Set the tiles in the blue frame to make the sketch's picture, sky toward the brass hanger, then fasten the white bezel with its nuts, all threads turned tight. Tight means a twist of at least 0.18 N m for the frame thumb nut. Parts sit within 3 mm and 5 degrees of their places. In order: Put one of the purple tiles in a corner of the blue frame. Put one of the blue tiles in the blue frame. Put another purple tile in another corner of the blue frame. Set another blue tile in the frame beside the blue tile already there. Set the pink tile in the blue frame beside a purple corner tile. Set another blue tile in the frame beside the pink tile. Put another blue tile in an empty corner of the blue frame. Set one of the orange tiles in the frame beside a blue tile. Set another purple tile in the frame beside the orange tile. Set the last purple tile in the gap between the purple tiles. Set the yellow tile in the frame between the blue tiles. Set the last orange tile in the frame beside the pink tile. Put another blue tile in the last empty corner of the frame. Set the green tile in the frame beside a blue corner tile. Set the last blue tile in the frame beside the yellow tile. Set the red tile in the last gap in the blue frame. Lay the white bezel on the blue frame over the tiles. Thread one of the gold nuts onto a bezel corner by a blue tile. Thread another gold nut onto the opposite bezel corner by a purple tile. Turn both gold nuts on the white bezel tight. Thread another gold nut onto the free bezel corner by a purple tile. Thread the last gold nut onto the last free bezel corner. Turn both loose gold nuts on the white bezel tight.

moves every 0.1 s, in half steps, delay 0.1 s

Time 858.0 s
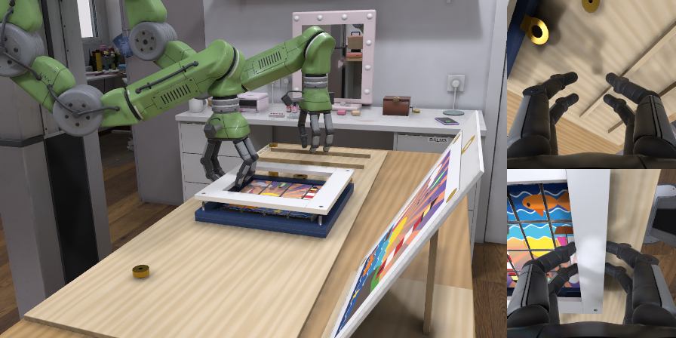C516 R484584520503600498407503536034t518474646i518525646m482525646r482474646e409542511 L537579572500600500472500596039t518527647i518472647m482472647r482527647e465537591

R494506497
R496504499
R497504500
R499504499
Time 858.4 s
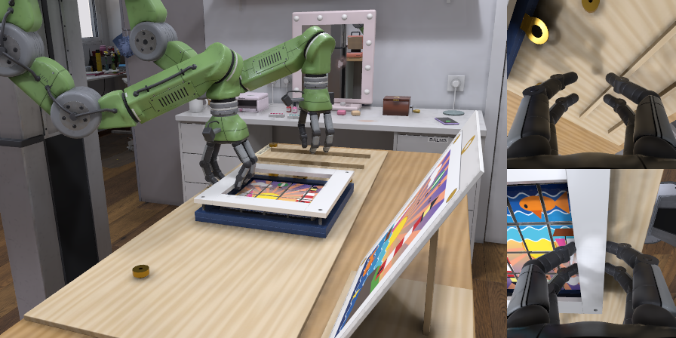C516 R484585519504600499407504537034t518474646i518525646m482525646r482474646e408543511 L537579572500600500472500596039t518527647i518472647m482472647r482527647e465537591

R499506499
R499508499500500500500
R499508501
R499508501500500500500i500469488m500469489r500535483
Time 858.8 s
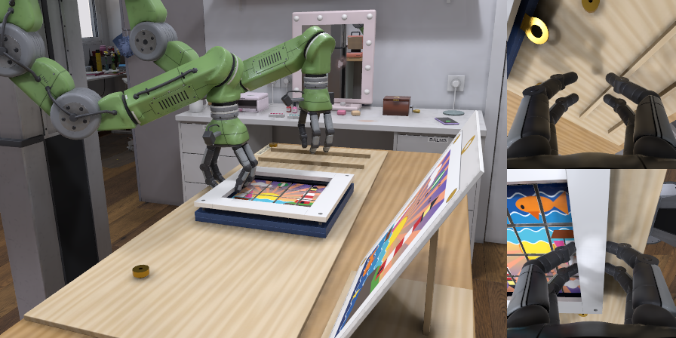C516 R484587519503600499407503537034t518474646i518525646m482525646r482474646e408543511 L537579572500600500472500596039t518527647i518472647m482472647r482527647e465537591

hold
hold
hold
hold
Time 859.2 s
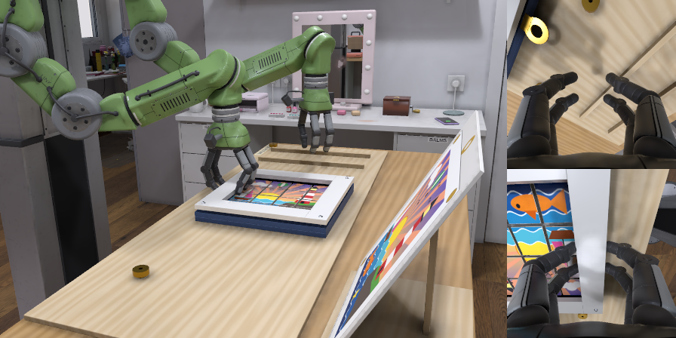C516 R484588519502600499407502537034t518475646i518525646m482525646r482475646e408543511 L537579572500600500472500596039t518527647i518472647m482472647r482527647e465537591

R497500500500500500500t500518494i500475492m500475492r500527489 L504498518500480500500t500498500i500503500m500503500r500498500
R497502500t500506498i500491498m500491498r500510497 L513500541500458500500t500495499i500506499m500506499r500494499
R497502500500500500500t500499500i500501500m500501500r500499500 L525500572500438500500t500498500i500502500m500502500r500498500
R497500500t500499500m500501500r500499500 L537498597500424500500
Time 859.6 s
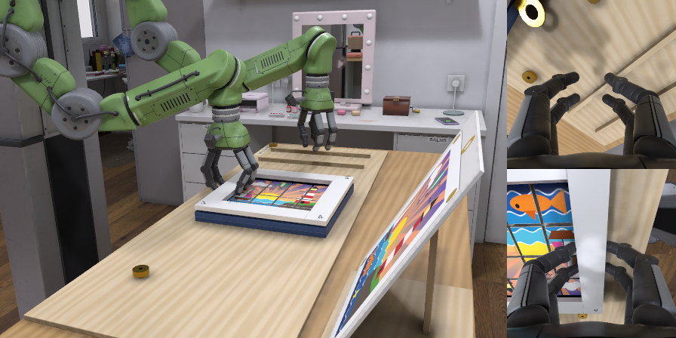C516 R484588519502600500407502537037t518473646i518526647m482527647r482474646e408543511 L540579580500600500448500585032t518524646i518476646m482476647r482524647e467537593

R499498499t500498500i500501500m500501500r500498500 L544498615500418500500m500499500
R499492499t500498500i500501500m500501500r500498500 L545498622501418499500r500501500
R499480499501500501500t500497500i500502500m500502500r500497500 L544498621501418499500
R500472503501496504500t500502501i500501500m500499500r500501501 L540498611501420499500
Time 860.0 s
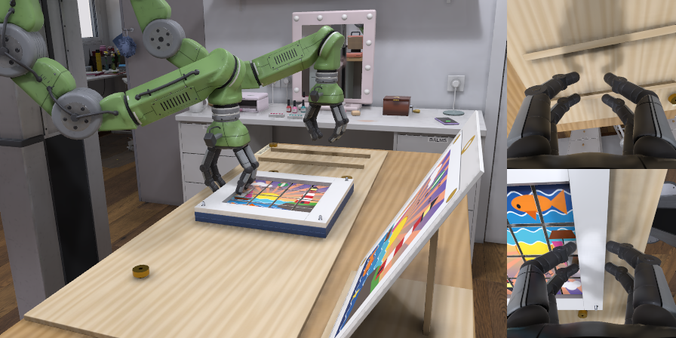C516 R484586519502600500407502537041t518471646i518529647m482529647r482471646e409543511 L550579605499600499408500540034t518525647i518475647m482475647r482525647e475535603

R506470517500480503500t500504499i500493498m500493498r500506499 L529496582501432499500
R515472537500462500500t500514497i500479494m500479494r500520495 L518496554501448499500
R531474566500442500500t500502500i500497500m500498500r500503500 L507498524501470499500
R545476594500428500500t500506499i500493499m500493499r500507499 L500498506
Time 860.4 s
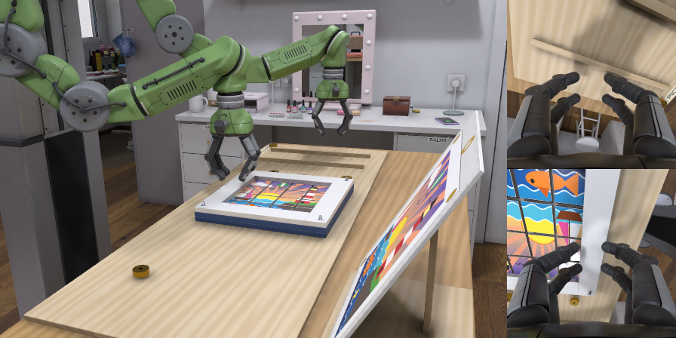C516 R488581527500600500401500511020t518480645i518516643m482516644r482483644e415538513 L555579618499600499400499502034t518525647i518475647m482475647r482525647e480532608

R555482615500422500500t500495502i500509503m500509503r500492503
R557496622500422500500
R555516618501422499500
R551532608503422497500
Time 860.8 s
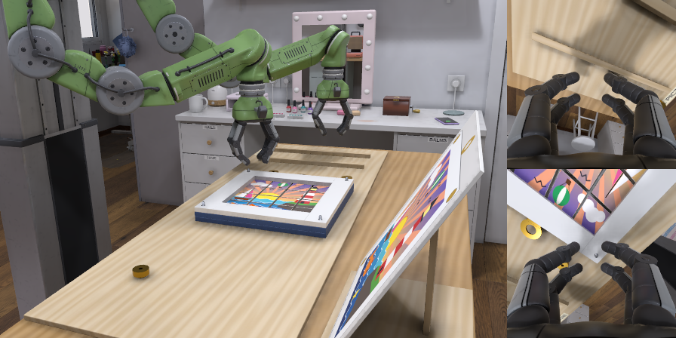C516 R500580552499600499410499456032t518475646i518524646m482524647r482476646e430532524 L555579618500600500400500502034t518525647i518475647m482475647r482525647e480532608

R538530584503434497500
R523520553503448497500
R510508524503470497500
R500502506
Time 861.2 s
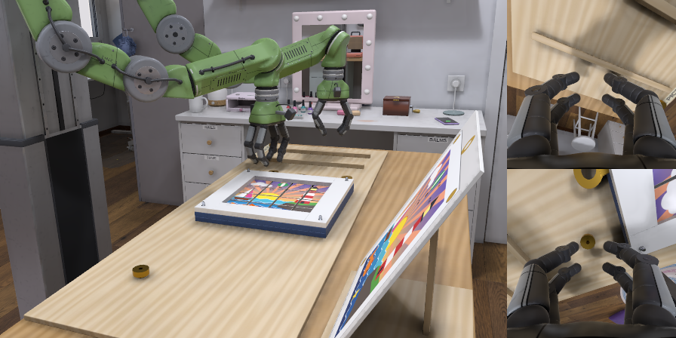C516 R506585565499600499434499425034t518475647i518525646m482525647r482475647e437528531 L555579618500600500400500502034t518525647i518475647m482475647r482525647e480532608

hold
hold
hold
hold
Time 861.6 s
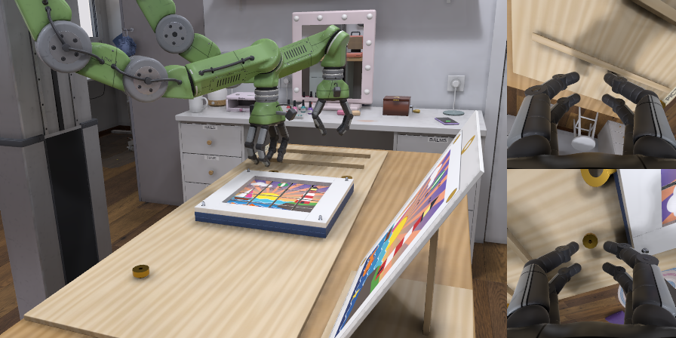C516 R506585565500600500434500425034t518475647i518525646m482525647r482475647e437529531 L555579618500600500400500502034t518525647i518475647m482475647r482525647e480532608

R497518500500490500500
R494536500500480500500
R493536499500484500500
R496524499t500503500i500498500m500497500r500503500
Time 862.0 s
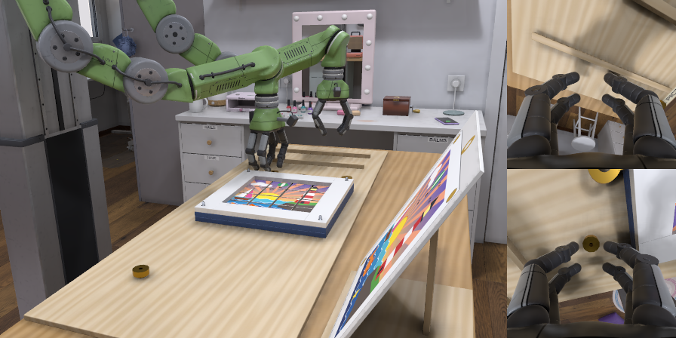C516 R506591565500600500441500419034t518475647i518525646m482525647r482475647e437530531 L555579618500600500400500502034t518525647i518475647m482475647r482525647e480532608

R496514499t500508500i500492500m500492500r500508500
R497506500t500501500i500498500m500498500r500502500
Rt500505499i500492498m500492498r500508498
Rt500504500i500497500m500496500r500503500
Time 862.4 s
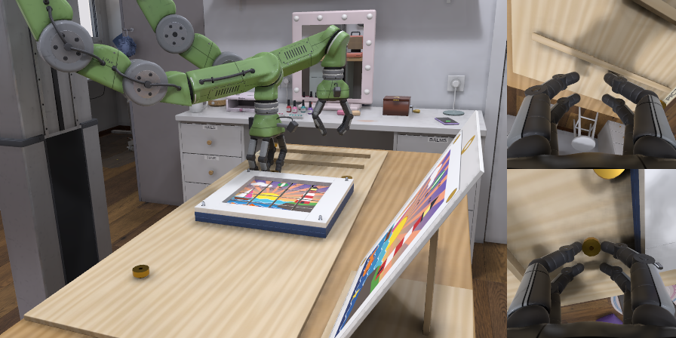C516 R506593565500600500441500419025t518479646i518521646m482520646r482480646e436531531 L555579618500600500400500502034t518525647i518475647m482475647r482525647e480532608

Ri500496500r500504500
R497496497t500499500i500502501m500497501r500503501
R497492497t500503498i500494498m500496498r500504498
R499484499t500508497i500487496m500490496r500510496
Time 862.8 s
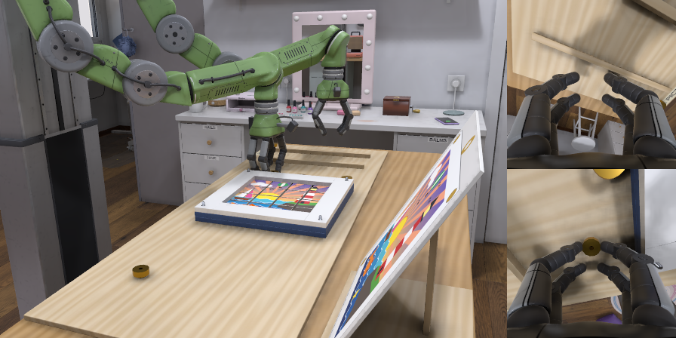C516 R506593565500600500441500419023t518481647i518520647m482515646r482485646e436530531 L555579618500600500400500502034t518525647i518475647m482475647r482525647e480532608

R497468500t500512496i500482493m500487494r500513494
R496456496i500484494
R487454482500496500500t500513496i500483494m500492497r500507497
R477460461500490500500m500494498 L496496496
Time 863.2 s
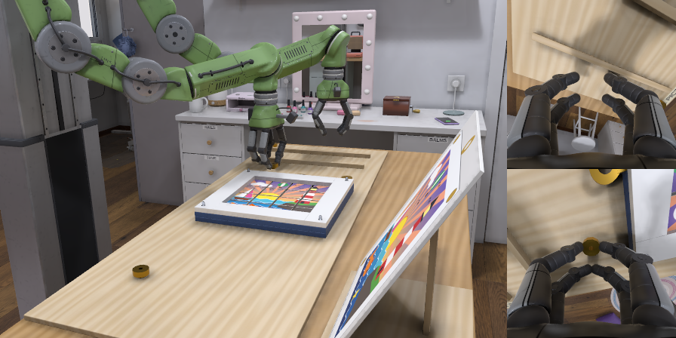C516 R505585564500600500442500419020t518482646i518518646m482506642r482494642e435529530 L555579618500600500400500502034t518525647i518475647m482475647r482525647e480532608

R461466428500484500500 L497496480
R444468400499480501500 L497496455501502499500
R435480381500480503500 L496498418501504499500
R430492374500480503500 L496496387500506500500
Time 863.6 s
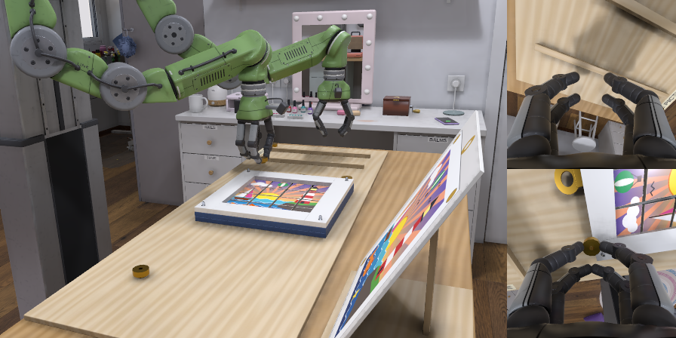C516 R495579545501600501453501412019t518483647i518518646m482506643r482494642e423532520 L555579609500600500400500503034t518525647i518475647m482475647r482525647e479533604

R429500372499480501500 L495498367500506500500
R430502374497478503500 L495498361500504500500
R430502374497478503500 L497498360500504500500
R430502374499480501500 L497502360499504499500
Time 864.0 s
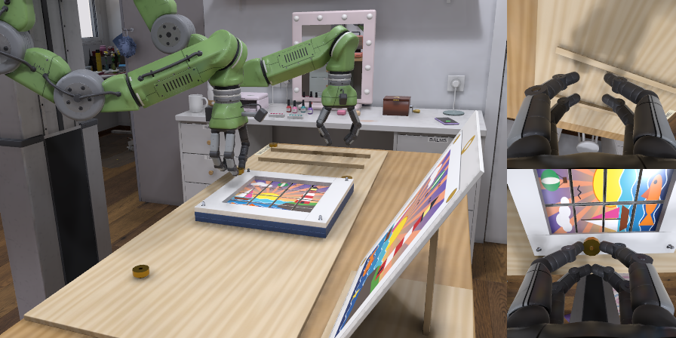C516 R481579519501600501467501406019t518483647i518518646m482506643r482494642e406533510 L555579580500600501400500507034t518525647i518475647m482475647r482525647e480532592

R432508378499480501500 L497518363499506499500
R438512389496480501500 L494532374
R451512416496482501500 L497530405499504499500
R468508444499486501500 L498520439
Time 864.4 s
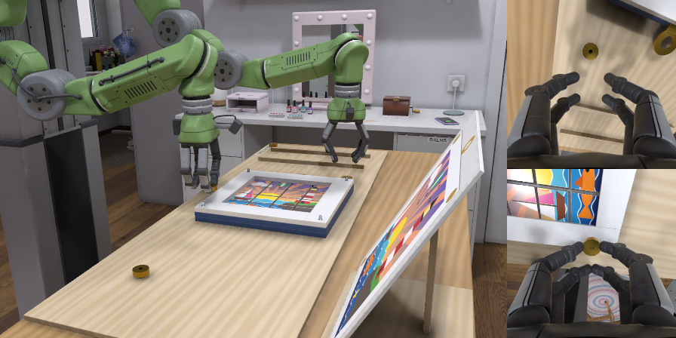C516 R469580496501600501480501402019t518483647i518519646m482506643r482494642e394533508 L554585554500600501401499510034t518525647i518475647m482475647r482525647e483529580

R484504473499492501500 L498508473496502499500
hold
L499500504
hold
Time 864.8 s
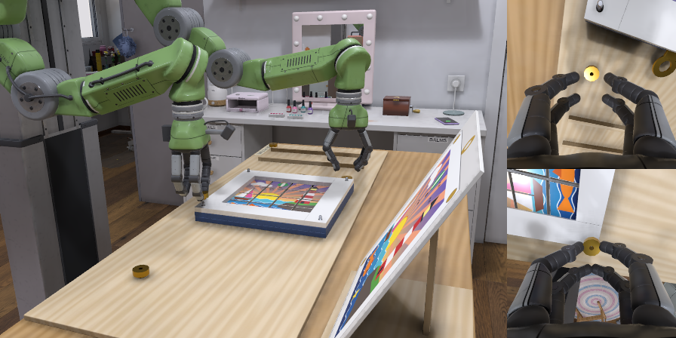C516 R467581493500600501484501401019t518483647i518519646m482506643r482494642e393532508 L555586551500600500401500511034t518525647i518475647m482475647r482525647e483528579

R497500500 L499500501
L499514504501494499500
L497530509501488499500
L496532507500490500500
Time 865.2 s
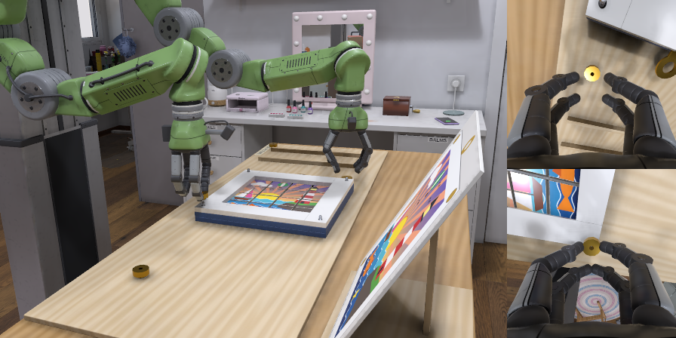C516 R467581492500600500484500401019t518483647i518519646m482506643r482494642e392532508 L555589551500600500400500507034t518525647i518475647m482475647r482525647e482529579

L496524504t500497500i500503500m500503500r500497500
L499512501t500494500i500509500m500508500r500491500
L497506500i500507500m500510500r500493500
L497500500t500494500i500506500m500505500r500494500
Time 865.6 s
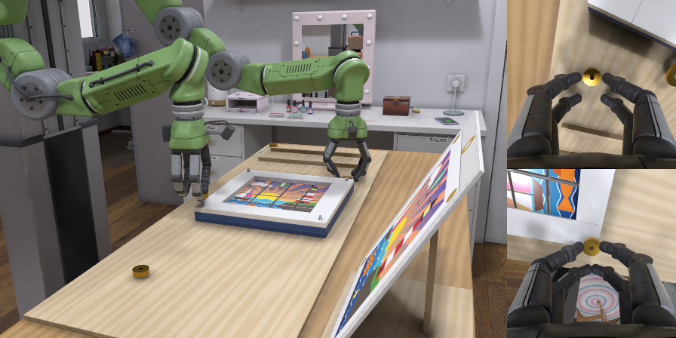C516 R467581493500600500484500401019t518483647i518519646m482506643r482494642e392532508 L555593552500600500400500505025t518521647i518480647m482481647r482519647e482530579

Lt500498500i500502500m500502500
Lt500495498i500509497m500505498r500494498
Lt500491496i500516494m500511495r500488495
L499494501t500488495i500520492m500515493r500485493
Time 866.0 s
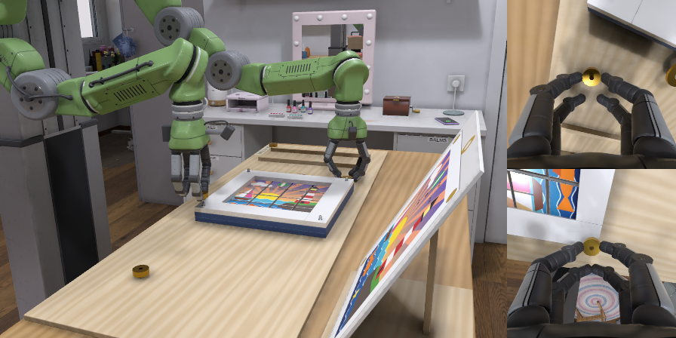C516 R467581493500600500484500401019t518483647i518519646m482506643r482494642e393532508 L554593552500600500400500505022t518519647i518481647m482487645r482513645e482530579

L499482501i500518493m500511495
Rt500511496i500482493 L499466501t500489496i500516494m500504499r500496499
L496454493500502500500t500493498i500511497m500498502r500502502
L492444459500514500500i500510497m500497502r500503502
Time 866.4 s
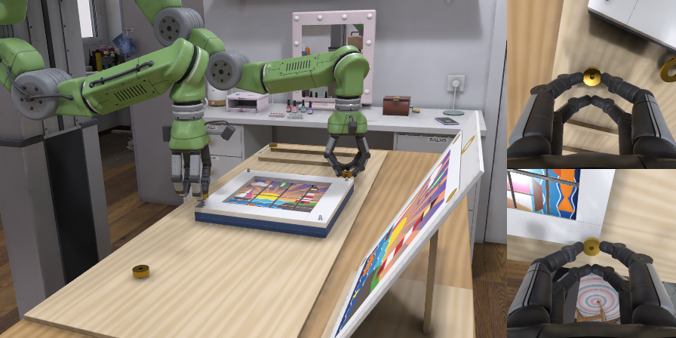C516 R467581493500600500484500401019t518483647i518518646m482506643r482494642e392532508 L554587551500600500400500506021t518519647i518482647m482493643r482507643e482529579

L486446422500526500500t500492497i500512496m500499500r500501500
L485468401500532500500t500493498i500510497m500499500r500501500
L483494405501532501500i500509497m500499500r500501500
L488504441500522500500i500510497
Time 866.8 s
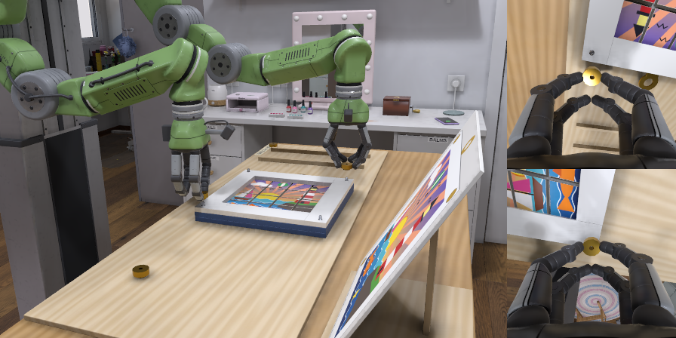C516 R467581492500600500484500401019t518483647i518518646m482506643r482494642e393532508 L552581533500600501404500526022t518519647i518481647m482491643r482508643e484523570

L495500479t500492497i500512496m500501500r500499500
Lt500490497i500514495m500503499r500497499
Lt500493498i500509497m500499501r500501501
hold
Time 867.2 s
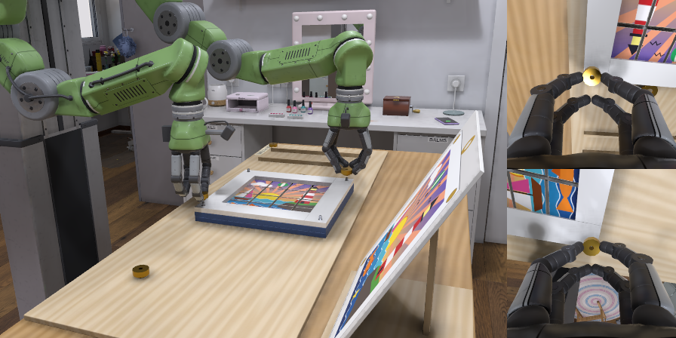C516 R467581493500600500484500401019t518483647i518518646m482506643r482494642e392532508 L551581530500600500405500530022t518519647i518481647m482492643r482507643e484522568

Lt500494498
R500500500500500503500 L499500501r500501500
R503500503503500508500 L500502506
R503502503506500508500 L502506507
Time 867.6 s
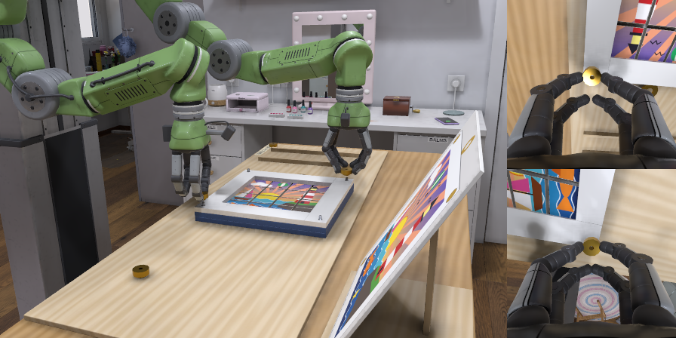C516 R467581493497600501484501401019t518483647i518518646m482506643r482494642e394532508 L552581531500600500405500530022t518519647i518481647m482490644r482509644e484522569

R500506503 L500508506
R499506501 L499506504
R497506503 L497504503
R499506501 L497506500
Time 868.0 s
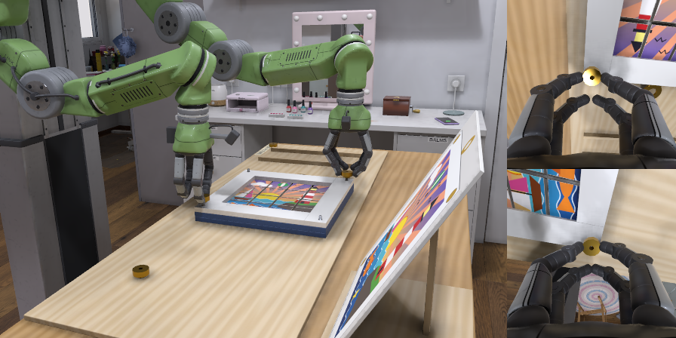C516 R467583493495600503483502401019t518483647i518518646m482506643r482494642e396532507 L552583531500600500405500530022t518519647i518481647m482490644r482509644e484523569

R499506501 L497506500
R499504504500524500500 L501504499500526500500t500494498i500510497m500501500r500499500
R502502510500568500500 L508500494500570500500t500493498i500512496m500502499r500498499
R506502514500602500500 L511500489500602500500t500492497i500514495m500504498r500496498
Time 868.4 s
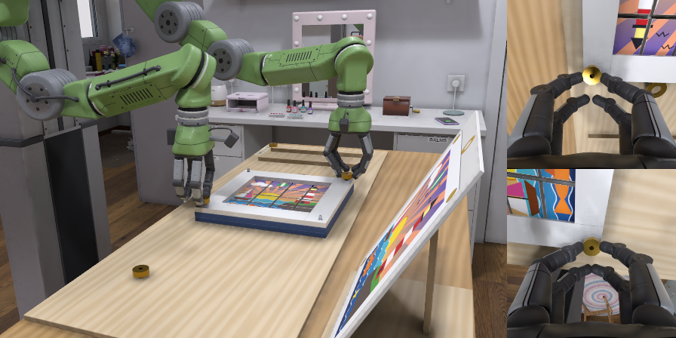C516 R468584494496600504462502407019t518483647i518518646m482506643r482494642e396534507 L553584531500600500414500550020t518518646i518482647m482491644r482509644e485521568

R509500514500612500500 L510500484500614500500t500491497i500515495m500505498r500495498
R510500513497614500500 L505500483500618500500t500490497i500517494m500505498r500494498
R513500510492614500500 L501500482500618500500t500489496i500519493m500506497r500494497
R513500507490614499500 L497500480500618500500
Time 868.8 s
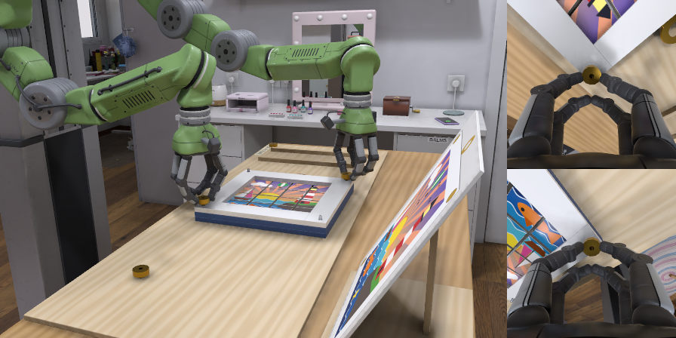C516 R470584496499600503406500465019t518483647i518519646m482506643r482494642e396538508 L556584527500600500479500598019t518517646i518482647m482493643r482506643e488516566

R514500503494614500500 L491500480500618500500i500518493
R514500500499614499500 L487500482500616500500r500495498
R513498496500614500500 L484500485501616501500
R513498493500614500500 L480500489501618501500
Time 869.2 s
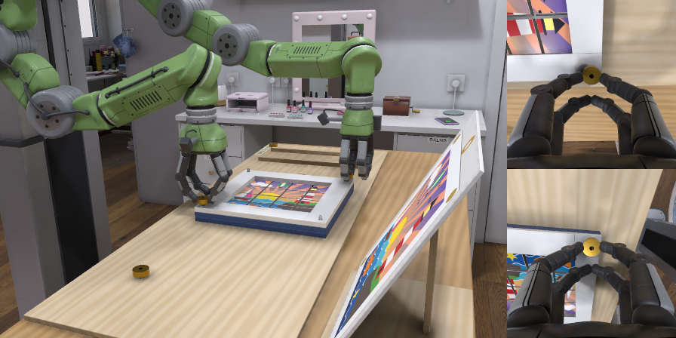C516 R474584496500600500411500546019t518483647i518518646m482506643r482494642e400542507 L555584523500600500559500580019t518517646i518482647m482494643r482506642e489513563

R510500490500614500500 L477500492500618500500
R507498487500614500500 L475500498500616500500
R504498487500614500500 L473500502500616500500
R501498484500614500500 L475500506500616500500
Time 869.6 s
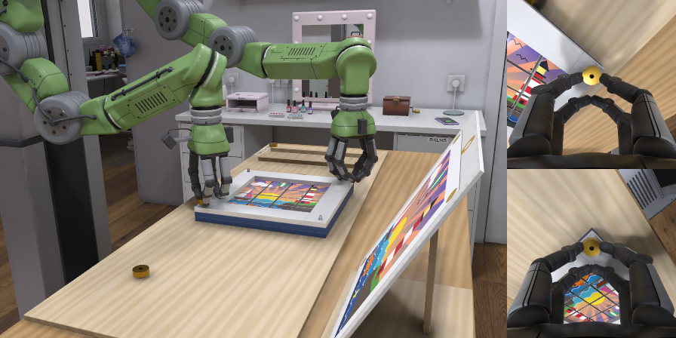C516 R476584493500600500474500597019t518483647i518518646m482506643r482494642e403545506 L551584521500600500600500509019t518517646i518482647m482494643r482506643e485516563

R497498486500614500500e507502496 L476500510500618500500e493510504
R494498486500612500500 L479500516501618501500e486506509
R491498486500612500500 L482500519501616499500
R489500489500614500500 L486500523501616499500
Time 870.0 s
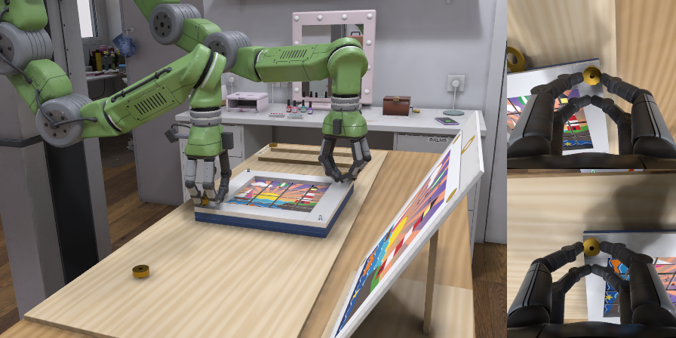C516 R475584489500600500554500584019t518483647i518519647m482506643r482494642e404546506 L546584522500600500573500431019t518517646i518482646m482494643r482506643e481519565

R486498492500614500500 L489500526500616500500
R483498495500612500500 L495500526501616501500
R483500497500614500500 L499500527500618500500
R482500502500614500500 L503498525500618500500
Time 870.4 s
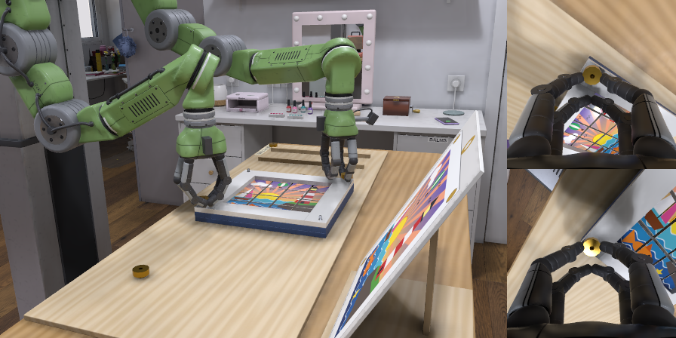C516 R472584488500600500599500516019t518483647i518519647m482506643r482494642e402549506 L545584526500600500497500400019t518518646i518483646m482494643r482506643e479520568

R482498504500612500500 L509498523500616500500
R485498507500612500500 L512498520501616499500
R485498510501614501500 L514498517501616499500
R487498510500588500500i499481492 L513498513500592500500i499517493e514474500
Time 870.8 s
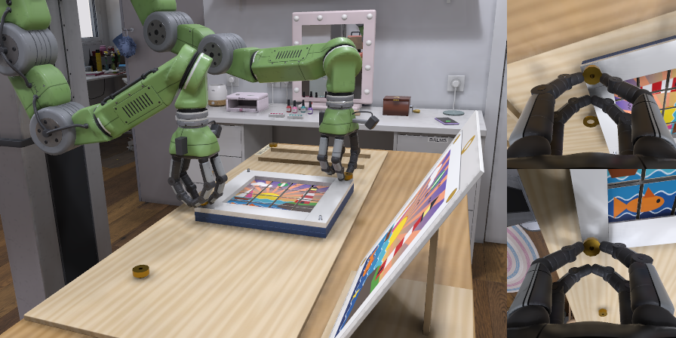C516 R469584489500600500579500438019t518483647i518519647m482506643r482494642e399549506 L547584530500600500423500436019t518518646i518483646m482494643r482506643e480518569

R494500506500544500500 L507498507500546500500i499517493
L501498501500514500500i499517494
Li499517494
R499498501 Li499517494
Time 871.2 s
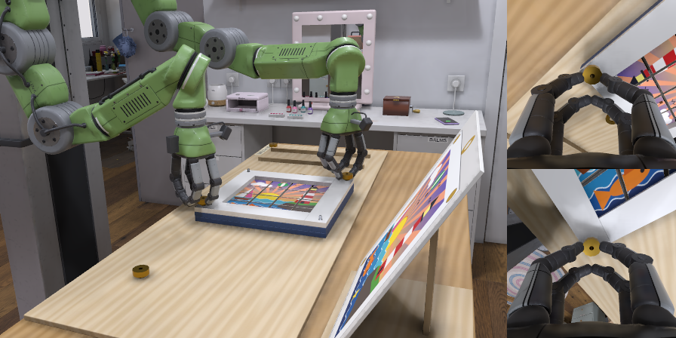C516 R468584489500600500565500424019t518483647i518518646m482506643r482494642e399549507 L548584531500600500411500454019t518518646i518483646m482494643r482506643e481516570

Li499517493
Li498517493
Rt500505498i500490497m500497499r500503499 Lt500494498i499509497m500503499r500497499
Rt500499500i500499500m500499500r500501500 Lt501500500i500501500m500501500r500499500
R500496500500488500500i500501500m500501500r500499500 L497496497500486500500t500501500i500499500m500499500r500501500
R501496496500466500500t500499500i500502500m500502500r500498500 L496496493500464500500t500501500i500499500m500498500r500502500
R506498494500436500500t500498500m500502500r500498500 L494496489501436499500t500502500i500498500m500498500r500503500
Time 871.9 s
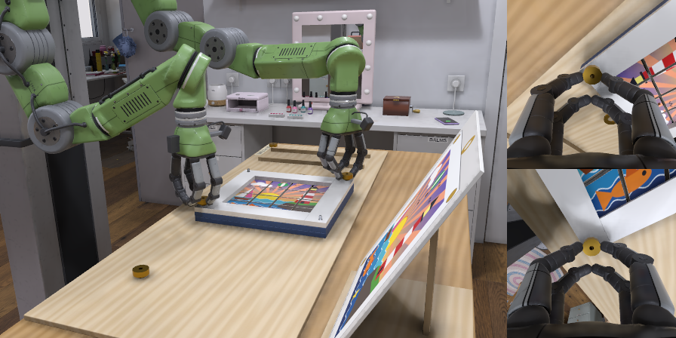C516 R469584489500600500573500432023t518481647i518521647m482507643r482492643e399549506 L547584530499600500417500444023t518520647i518481647m482492643r482507643e481516569

R511498491500408500500t500497500i500502500m500503500r500497500 L491494486500410497500t500502500i500498500m500497500r500503500
R514498494500392500500t500494500i500505500m500511502r500490502 L489496486499392499500t500505500i500495500m500490502r500511502
R516498498500386500500m500513503r500488503 L489500486500386500500t500503500i500496500m500488503r500512503
R516498501500386500500t500498500i500502500m500512503r500489503 L494498486500386500500t500501500m500489503r500511503
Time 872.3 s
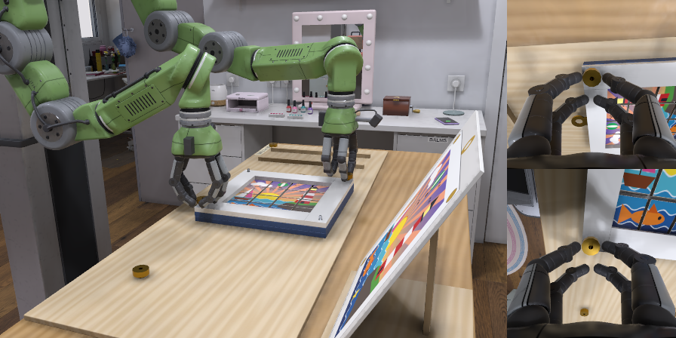C516 R472584488499600500600501499033t518476647i518525647m482516645r482484644e401546506 L546584527500600500476500403032t518525647i518477647m482484645r482516644e480518568

R516498504501386499500i500499500r500493502 L498498484500386500500m500493502r500507502
R514498508501386499500m500504501r500496501 L503498483500386500500m500496501r500504501
R513498513499386499500 L505498486500386500500
R510498515499386499500 L508498489499386499500m500498500r500502500
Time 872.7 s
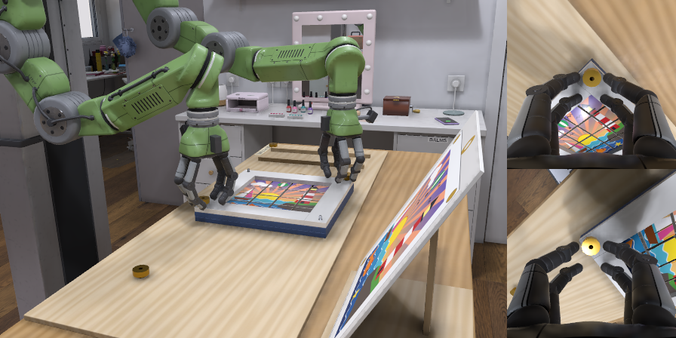C516 R475584489500600500568500574032t518476647i518524647m482523647r482478646e403544506 L547584524500600500556501417032t518524647i518476647m482478647r482522646e482517565

R506500517500386500500m500501500r500499500 L510498490499386499500
R502500518500386500500e492452503 L513498493500386500500e510494493
R500498520500386500500 L514498497500386500500
R496496518501386499500 L516496501500386500500
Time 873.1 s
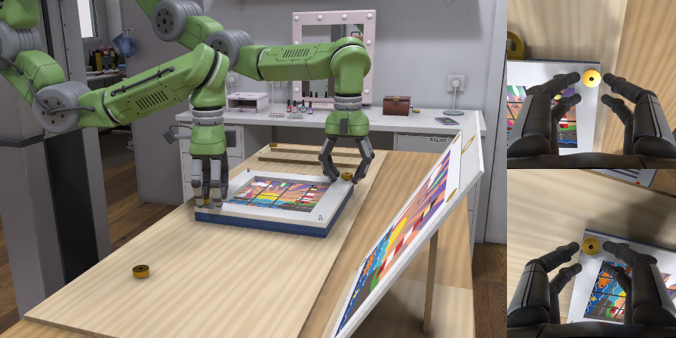C516 R476584493499600500491500600032t518476647i518524647m482523647r482477646e402536506 L550584522500600500599500486032t518524647i518476647m482476647r482524646e485516563

R492498517501386499500 L516498504500386500500
R487498516499386499500 L516498507500386500500
R486500514499384499500 L511498511501386499500
R483500512500386500500 L509498514500386497500
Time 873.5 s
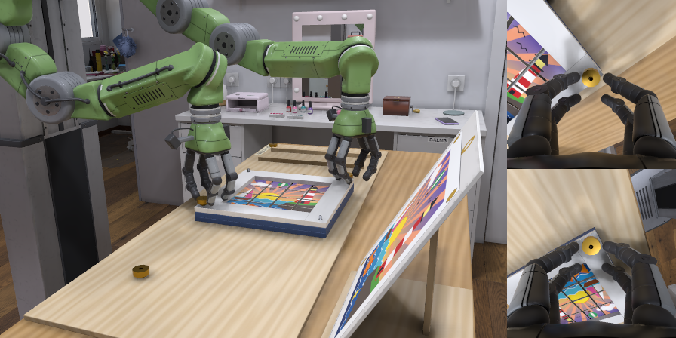C516 R475584496500600500419500559032t518476647i518524647m482524647r482477646e399533507 L553584523500600500577500564032t518524647i518476647m482476647r482524646e488512563

R480500509500386500500 L507498515499386499500
R482498504500386500500 L504498518500386500500
R482498502500386500500 L502496518500386500500
R482498496500386500500 L497498520500386500500
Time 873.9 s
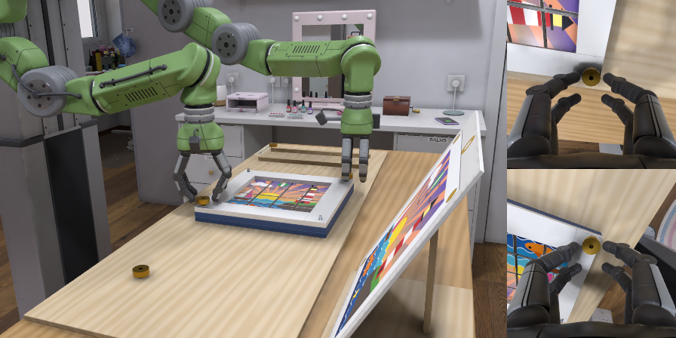C516 R471584497500600500402500480032t518476647i518524647m482524647r482477646e395530508 L555584526500600500504500600032t518524647i518476647m482476647r482524646e488514565

R483498492500386500500 L493500518500386500500
R484500490500384500500 L489498517500386500500
R487500487500384500500 L486500514500386500500
R490502487500400500500t500506499i500494499m500495500r500504500 L487500513501400499500t500494499i500506499m500505500r500495500
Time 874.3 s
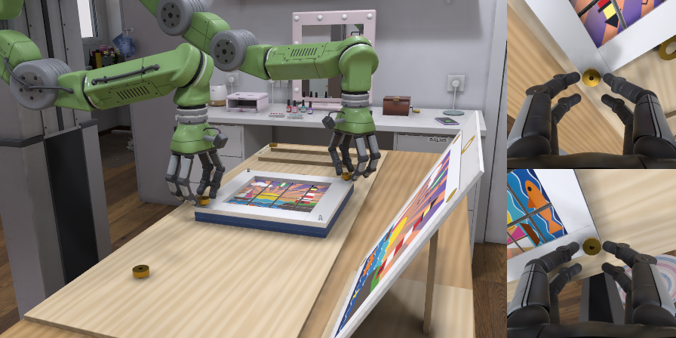C516 R468584494500600500450500413032t518476647i518524647m482524647r482477646e392526508 L553584529500600500429500570032t518524647i518476647m482476647r482524646e486518567

R493502490499426499500 L489500509501426499500r500490500
R496502493500456500500t500506500i500494500m500495500r500504500e500504500 L493500504499456499500t500494500i500506500r500496500
R499498499500482500500t500505500i500499500m500495500r500504500e504508499 L494500503500482500500t500496500i500501500m500505500r500495500
Rt500499500i500501500m500495500r500504500 L497500503500496500500t500501500i500499500m500505500r500497500
